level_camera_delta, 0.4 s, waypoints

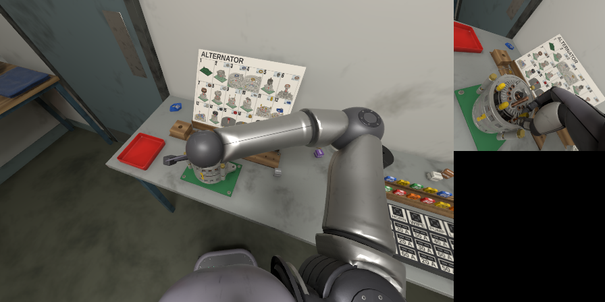R -45 419 278, 0 100 0, 8 0 100, 1, tips 13 29 104, 14 49 106, 6 37 56, -9 35 50. Base. Head -6 54. Camera 614, 0 81 58, 100 0 0

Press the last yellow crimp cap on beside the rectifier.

R500506500504500500499t500504499i501496499m500500500r500500500 B500501500
